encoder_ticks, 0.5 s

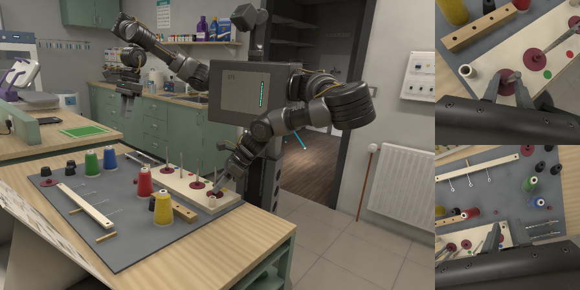R joints 134 43 -121 124 -74 14 -2, 479 -312 261, 21 -5 -98, -21 -98 0, 30. L joints 92 30 -117 130 -35 -32 -69, 430 67 56, 28 -50 -82, -87 -48 0, 30. Torso joints 777. Base. Camera 1160 506 476, -82 -49 -30, -53 85 4
3575,2536,676,3455,1211,2212,2029,30,3090,2394,721,3529,1646,1678,1268,30,777,0,0,2048

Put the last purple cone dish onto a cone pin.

3476,2550,603,3300,1259,2081,1971,42,3295,2397,760,3607,1562,1814,1460,30,776,0,0,2048
